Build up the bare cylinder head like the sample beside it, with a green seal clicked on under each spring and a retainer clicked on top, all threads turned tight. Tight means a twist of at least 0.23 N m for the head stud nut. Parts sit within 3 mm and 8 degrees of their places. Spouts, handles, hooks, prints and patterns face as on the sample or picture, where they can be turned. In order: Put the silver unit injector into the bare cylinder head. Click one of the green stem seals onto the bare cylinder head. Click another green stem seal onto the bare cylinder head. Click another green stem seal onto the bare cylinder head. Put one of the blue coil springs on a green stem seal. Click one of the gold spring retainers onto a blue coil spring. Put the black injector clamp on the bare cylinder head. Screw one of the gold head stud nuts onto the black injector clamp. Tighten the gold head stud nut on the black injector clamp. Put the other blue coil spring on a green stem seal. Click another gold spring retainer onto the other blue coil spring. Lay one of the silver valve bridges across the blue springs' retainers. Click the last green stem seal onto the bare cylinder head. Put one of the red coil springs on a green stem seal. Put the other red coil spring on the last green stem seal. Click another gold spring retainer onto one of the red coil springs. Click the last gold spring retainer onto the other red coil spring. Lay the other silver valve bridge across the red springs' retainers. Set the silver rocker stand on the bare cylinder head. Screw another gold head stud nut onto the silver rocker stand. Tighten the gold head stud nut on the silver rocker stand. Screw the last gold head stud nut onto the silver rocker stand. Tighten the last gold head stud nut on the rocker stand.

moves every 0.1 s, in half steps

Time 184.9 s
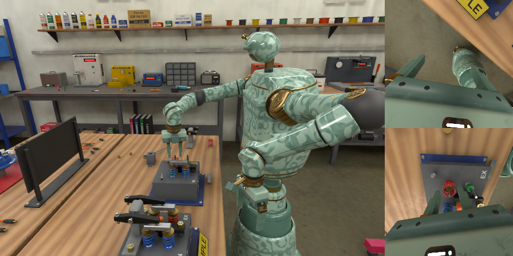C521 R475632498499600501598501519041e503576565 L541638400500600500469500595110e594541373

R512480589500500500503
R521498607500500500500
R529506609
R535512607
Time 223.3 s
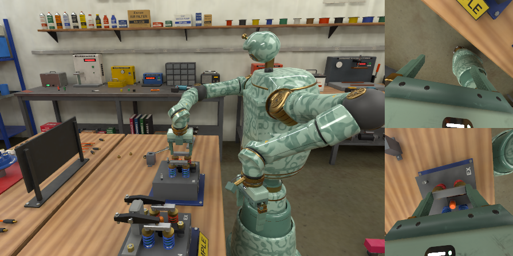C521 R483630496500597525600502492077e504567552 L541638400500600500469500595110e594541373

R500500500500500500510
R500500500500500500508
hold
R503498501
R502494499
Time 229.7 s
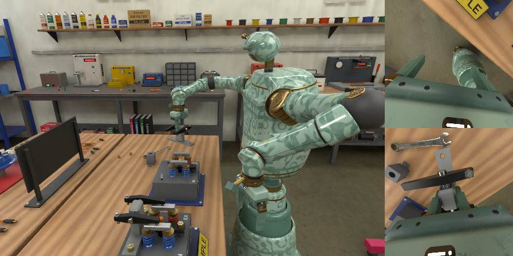C521 R476631575501600500556499583032e528565627 L541638400500600499469501595110e593541373

R478462406498430501500e440478440
R479462405498428501500e446476439
R481464404498430501500e446476430
R481462404498430501500e451474427
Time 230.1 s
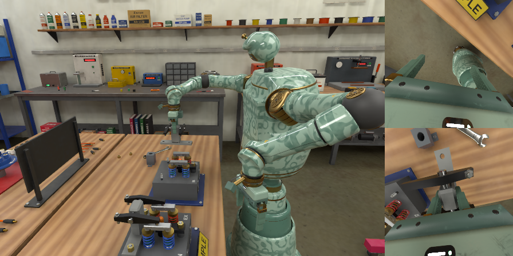C521 R471625555502600500508500600032e516561614 L541638400500600499469501595110e593541373

R483466403500430500500e455474422
R481464404499428503500e459472417
R484466404498428501500e465472416
R484466404500430500500
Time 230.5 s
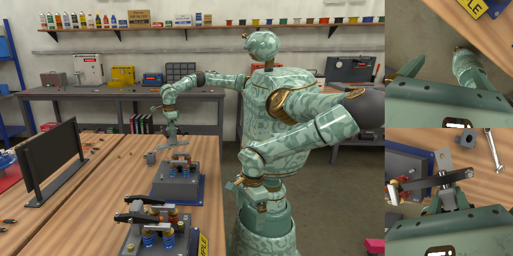C521 R467620535502600501457500590032e507556597 L541638400500600500469500595110e593541373

R484468404500430500500
R485470403498430501500
R487470402498428501500
R490470403499430503500
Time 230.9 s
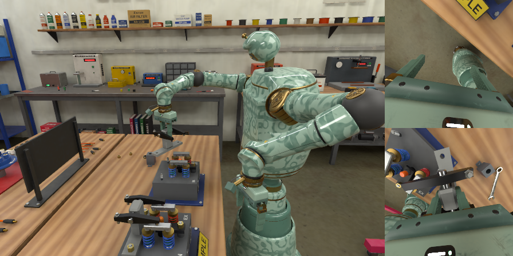C521 R464615515502600502418500557032e503552577 L541638400500600499469500595110e593541373

R491472400499428503500
R492476402499430503500
R498484401500440500500
R504492404500454500500
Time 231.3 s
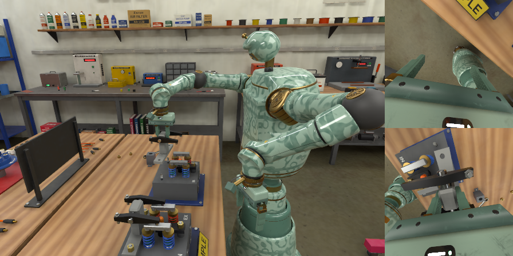C521 R462612494501600503401500514032e504550554 L541638400500600499469501595110e593541373

R509508431500474500500
R512522467
R507524493
R504514502
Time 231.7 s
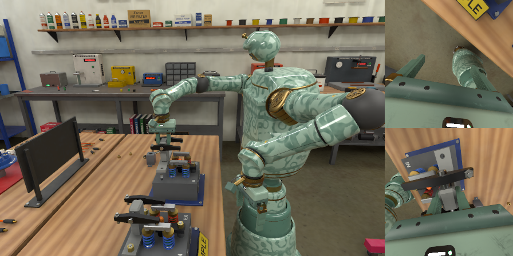C521 R464617486500600503400500507032e507554543 L541638400500600500469500595110e593541373

R502504503
R503498501
hold
hold
hold
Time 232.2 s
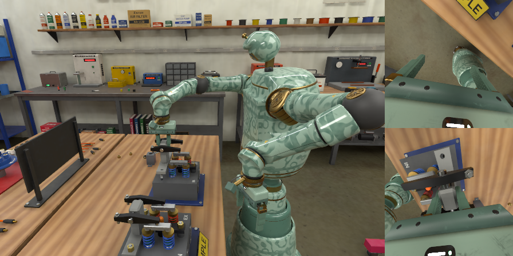C521 R464618487500600503400500507032e506555544 L541638400500600500469500595110e593541373

hold
hold
R504490502
hold
hold
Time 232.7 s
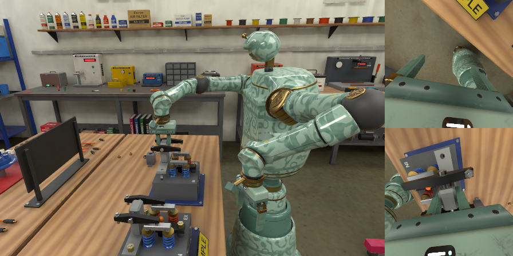C521 R464618487500600503400500507032e506555544 L541638400500600500469500595110e593541373

hold
R499496503499500503500
R498498504498502504500
R498498504497502502500
R501496502
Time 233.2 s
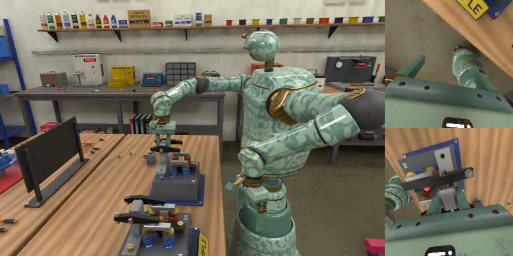C521 R463619487499600501400499508032e506555546 L541638400500600500469500595110e593541373

R503498501
R503498501
R501500502
R501502502
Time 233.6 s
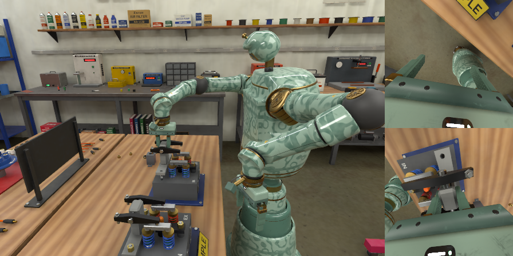C521 R463621487499600501400499508032e506556546 L541638400500600500469500595110e593541373

R503508501
R503510501
R503514501
R501516502
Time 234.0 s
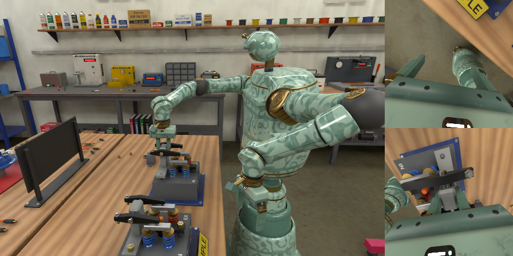C521 R463624487499600501400499508032e506559546 L541638400500600500469500595110e593541373

R501516502
R501512502
R503504501
hold
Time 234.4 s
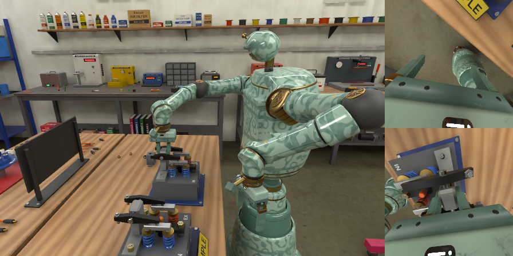C521 R463629487499600501400499508032e506561545 L541638400500600500469500595110e593541373

hold
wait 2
R501500502500500500510
R501500502500500500508
hold
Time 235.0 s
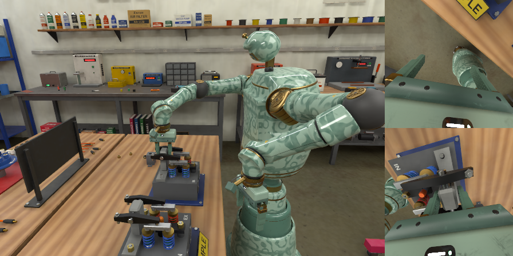C521 R463629487499600501400499508040e506561545 L541638400500600500469500595110e593541373

hold
R500488500
R503466501
R503444501
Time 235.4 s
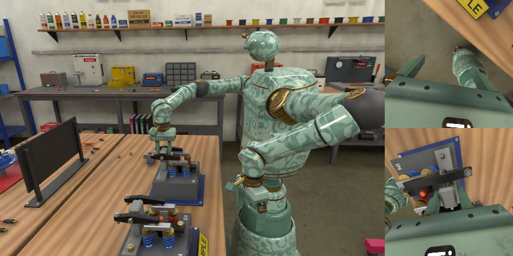C521 R463627487499600501400499508040e506559545 L541638400500600500469500595110e593541373

R503432501
R501432502
R500440500
R502458499
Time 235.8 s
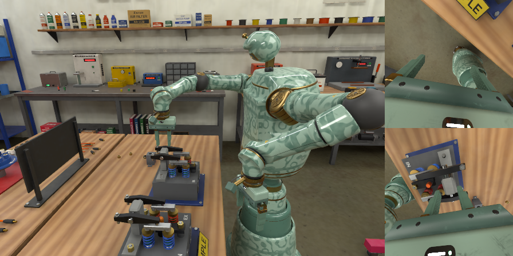C521 R463612487499600501400499508040e506551546 L541638400500600500469500595110e593541373

R502480499
R501494502
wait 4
R500500500
hold
R500500500
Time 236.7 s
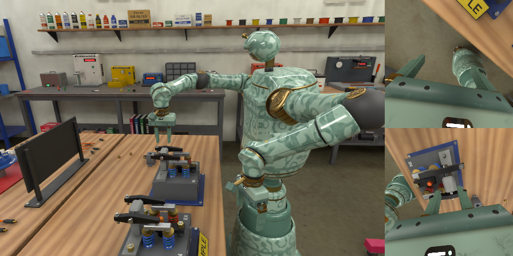C521 R463610487499600501400499508040e506550545 L541638400500600500469500595110e593541373

hold
hold
B500500503
B502498511
B504496524
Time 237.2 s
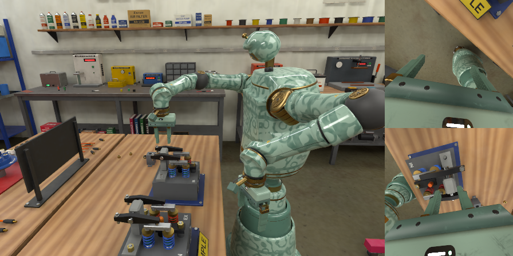C521 R463610485499600501400499506040e506550545 L543638399500600500467500594110e595541373

B506495537
B507494548
B509492559
B510491567
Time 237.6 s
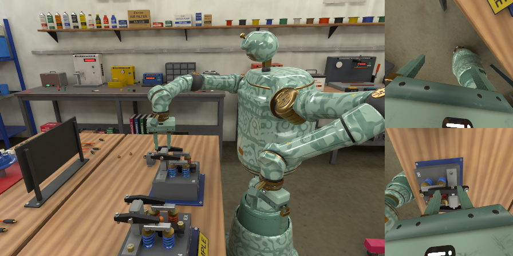C521 R465610468499600501400499491040e499550535 L557638395500600500453500589110e609541377

B511490574
B512489577
B513489581
B513489581
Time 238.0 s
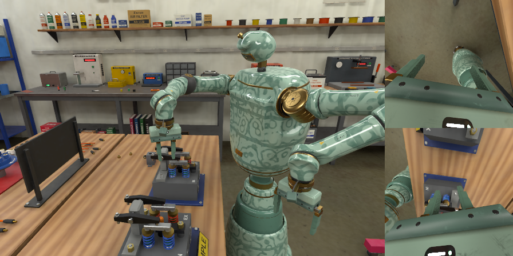C521 R472610444498600501405499469040e490550517 L578638394500600500435500576110e633541387

B512490578
B511490573
B510491566
B509492558
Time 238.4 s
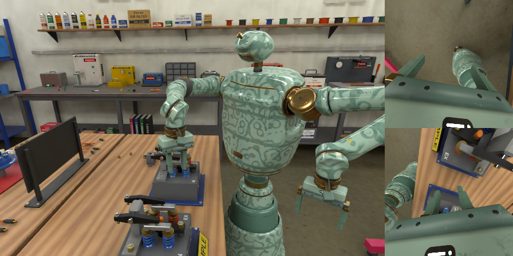C521 R483610424498600501413499450040e486550498 L597638396500600500421500561110e653541402

B507494547
B505495536
B503497524
hold
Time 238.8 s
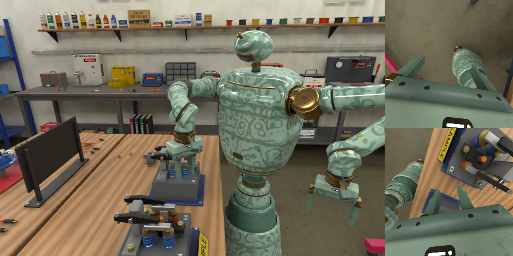C521 R490610416498600501418499442040e486550488 L606638399500600500415500553110e662541412

hold
hold
hold
hold
R480494529
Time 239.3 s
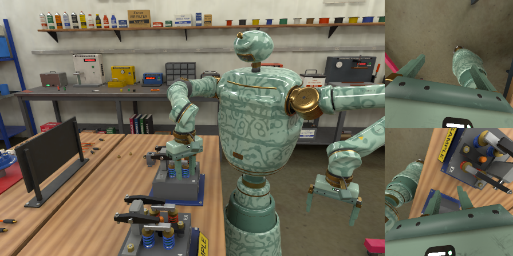C521 R490610416498600500418499442040e486550488 L606638399500600500415500553110e663541412

R457490559501502502500
R440488581501506502500
R434490592503508501500
R432492596503510501500
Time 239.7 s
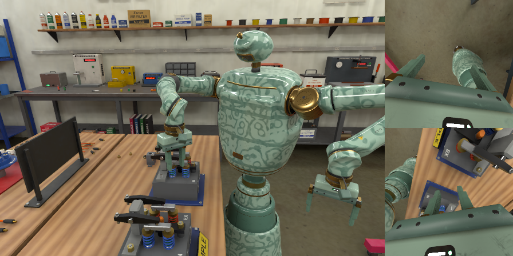C521 R479608430497600501417498445040e470546502 L606638399500600500415500553110e663541412

R433494597504510502500
R433498597505510501500
R431502598505508501500
R431506598505510501500
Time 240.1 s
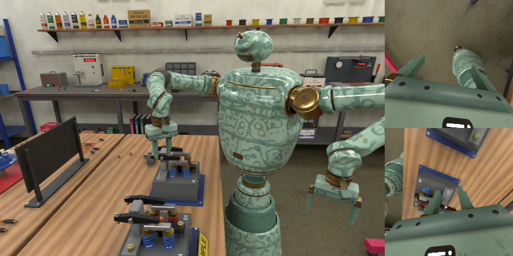C521 R465608450496600504413499450040e458543520 L606638399500600500415500553110e663541412

R434508599505510501500
R434510599504510502500
R436512598504508502500
R436516598505510501500
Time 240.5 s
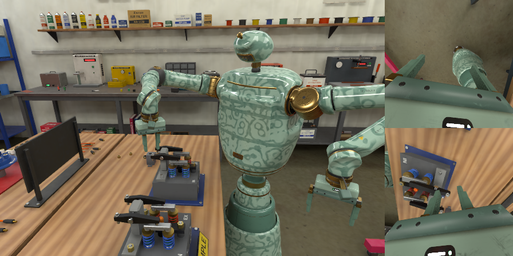C521 R452610470496600506410499456040e452543539 L606638399500600500415500553110e663541412

R435520596505510501500
R436522595505510501500
R439524596504508502500
R441526595504508502500
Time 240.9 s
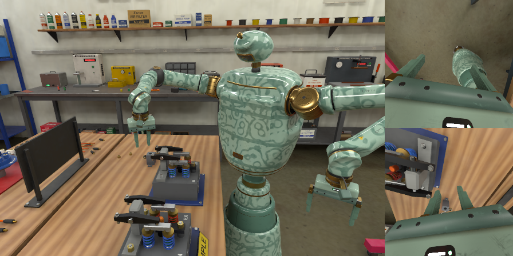C521 R438615491495599509407499463040e450545556 L606638399500600500415500553110e663541412

R441530595505510501500
R441532595505510501500
R442534594505510501500
R445538594504510502500
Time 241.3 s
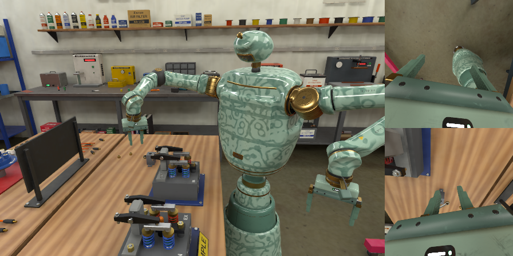C521 R426622510496599513405500469040e451549570 L606638399500600500415500553110e663541412

R447540593504510502497
R447542593504508502500
R449544592505508501500
R451548593505510501500
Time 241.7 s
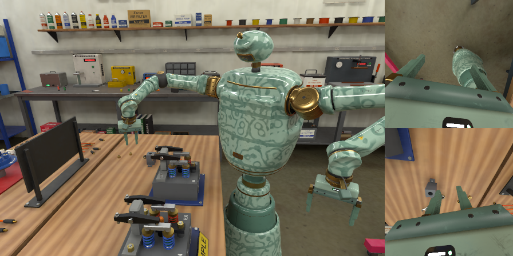C521 R415631530496599516403500475037e454554581 L606638399500600500415500553110e663541412

R453550592504510502500
R456552593504510502500
R456554593504510502500
R460556592504508500500
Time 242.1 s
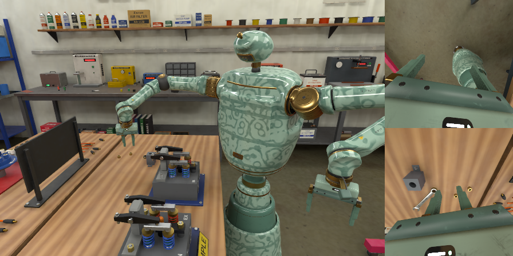C521 R406642549496598519402500482037e456559586 L606638399500600500415500553110e663541412

R465558592504508500500
R469560591504508502500
R473560587504508502500
R481550573
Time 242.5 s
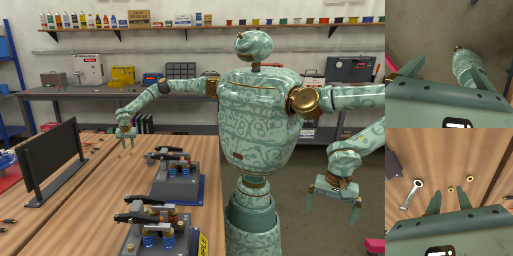C521 R399654569498598522401500488037e456565587 L606638399500600500415500553110e663541412

R488536554501502502500
R495522531
R498514515
R500510504
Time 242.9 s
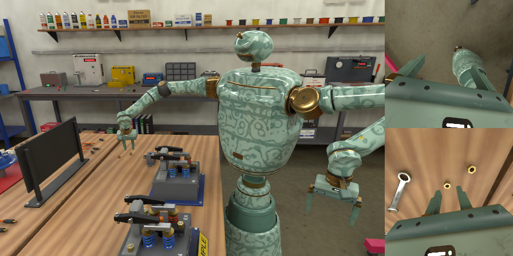C521 R398660576498597522401500489037e457568587 L606638399500600500415500553110e663541412

R500506500
hold
hold
hold
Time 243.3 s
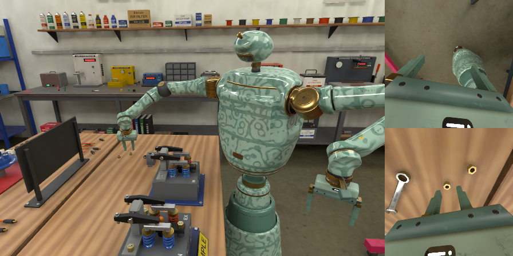C521 R398661577497597522401500489037e457568587 L606638399500600500415500553110e663541412

R504516502500500500493
R505532504500500500489
R507536503
R504528502
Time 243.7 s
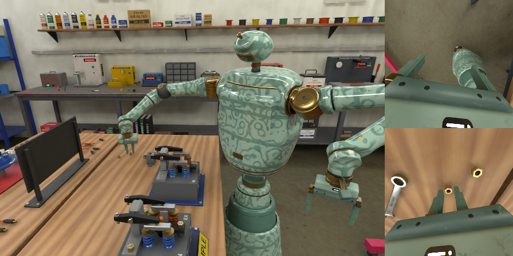C521 R399667577498597523401500489026e456571585 L606638399500600500415500553110e663541412

R503516501500498500500
hold
hold
R500500500500500500474
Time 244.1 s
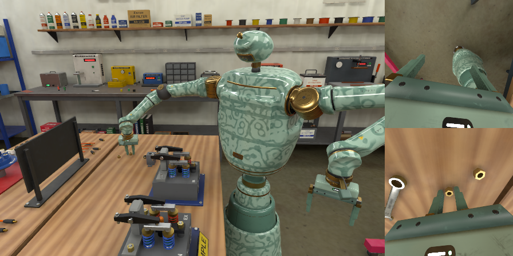C521 R399668577497597522401500488026e456572584 L606638399500600500415500553110e663541412

hold
hold
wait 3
R494488490
R485476476
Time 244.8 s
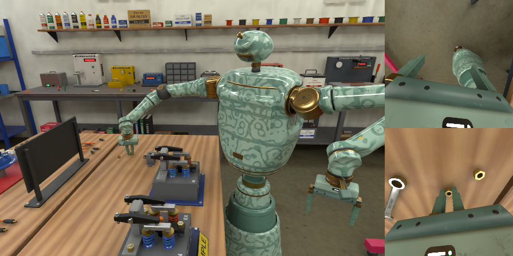C521 R399668577497597522401500488016e456572584 L606638399500600500415500553110e663541412

R477468446500502500500
R472466419
R477464401500504500500e478488434
R486462393500504500500
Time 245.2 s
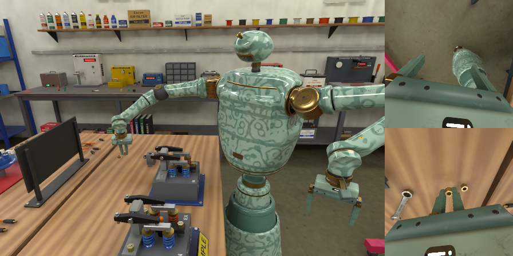C521 R394662564498597522401500489016e452570574 L606638399500600500415500553110e663541412

R499462391500504500500
R509462392500506500500
R519464392499506498500
R527464394499504498500
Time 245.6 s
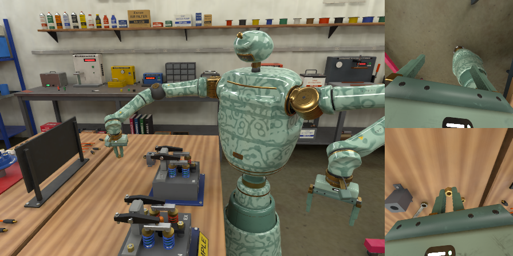C521 R394654542498597523400500493016e449567562 L606638399500600500415500553110e663541412

R531464394500504500500
R537466395500504500500
R542466397499504498500
R546466399499504498500
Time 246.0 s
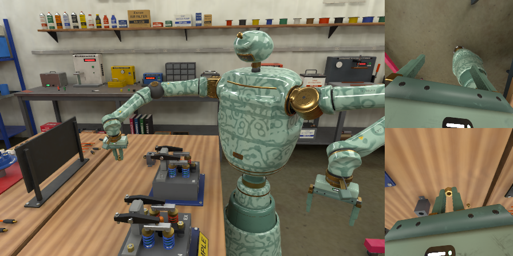C521 R400647520499597523400500496016e449563552 L606638399500600500415500553110e663541412

R550468401500506500500
R555468403500506500500
R560470407
R564470409499504498500
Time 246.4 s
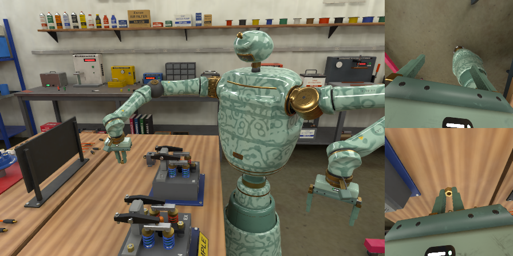C521 R412640497500597522400500500016e450559541 L606638399500600500415500553110e663541412

R568472412499506498500
R573472416
R579474419500504500500
R583476426500504500500
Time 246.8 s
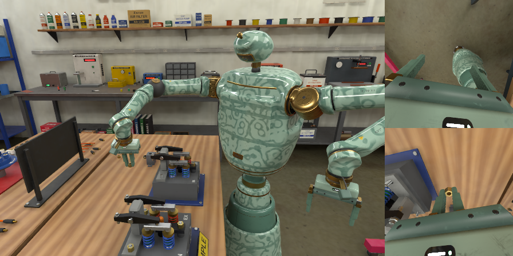C521 R427634479501598522400500504016e452556530 L606638399500600500415500553110e663541412

R591478435500506500500
R598482445
R605490464499504498500
R607496484499504498500
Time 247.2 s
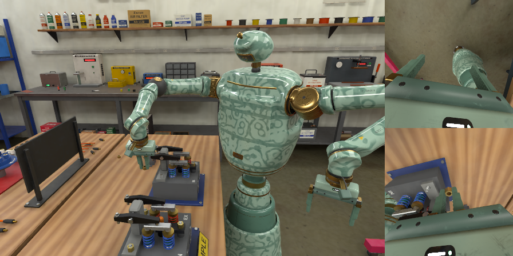C521 R447631467501598522400499507016e455554523 L606638399500600500415500553110e663541412

R589500504
R563504515
R533510515
R511514507
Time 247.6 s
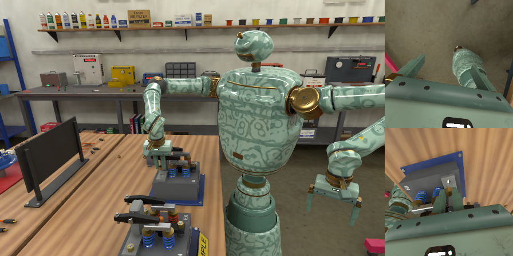C521 R462632468501598521400500508016e455554525 L606638399500600500415500553110e663541412

R501510502
R500506500
R501502502
hold
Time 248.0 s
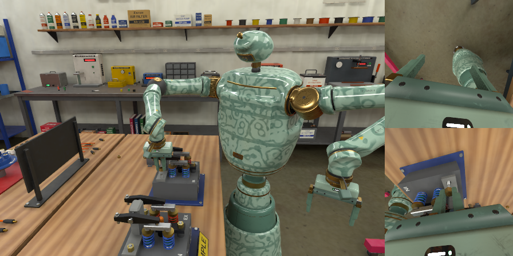C521 R462633468502598522400500508016e455555525 L606638399500600500415500553110e663541412

hold
hold
R498510501501500502500
R499522503
R499522503503500501500
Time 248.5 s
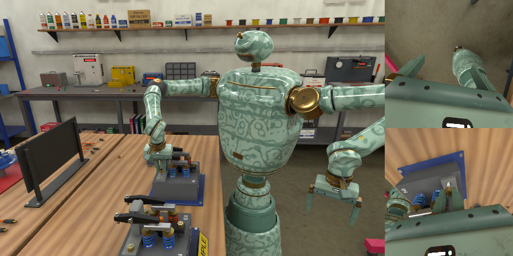C521 R462636468501598522400499508016e455556524 L606638399500600500415500553110e663541412

R500512500
R500508500
R500510500
R498512501
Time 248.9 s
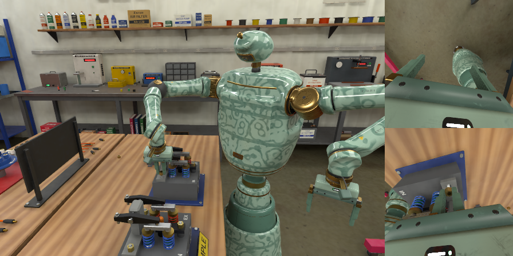C521 R462639468501597523400499508016e455557523 L606638399500600500415500553110e663541412

R500514500
R501512502
R501508502
hold
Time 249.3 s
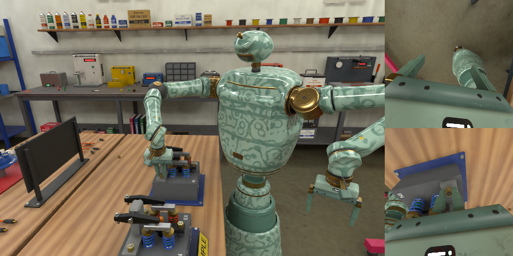C521 R462641468501597523400499508016e455559523 L606638399500600500415500553110e663541412

hold
R499500503501544509504
R499500503501588521500
R499500503502606527500
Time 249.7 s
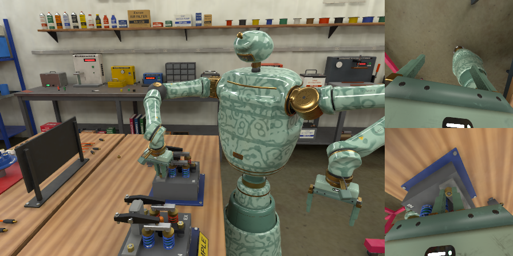C521 R462641468502598522412492546016e455560524 L606638399500600500415500553110e663541412

R499500503504606526500
R499500503504608526500
R499502503505610527500
R499502503504608526504
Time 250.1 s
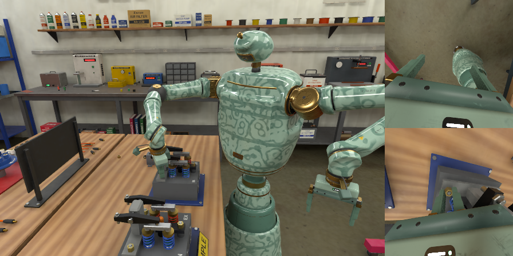C521 R462641468501598522471479594017e454563525 L606638399500600500415500553110e663541412

R499502503505602523500
R499502503504578518500
R499502503503554512500
R499502503502538511500
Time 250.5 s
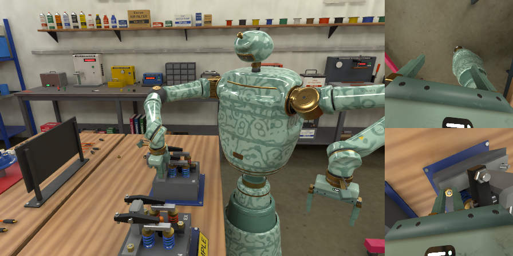C521 R462641468501598522524479595017e454565526 L606638399500600500415500553110e663541412

R499502503502536508500
R499502503502536508500
R499502503502540508500
R499502503502564515500
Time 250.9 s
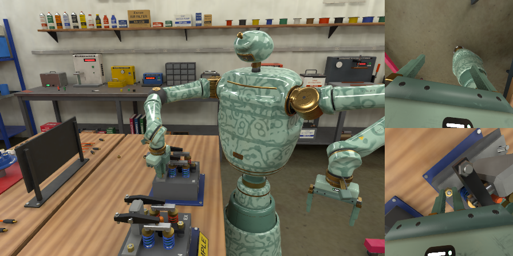C521 R462641468501598522551481584017e454566526 L606638399500600500415500553110e663541412

R499502503503590520500
R499502503503604524500
R499502503503608524500
R499502503503608524500
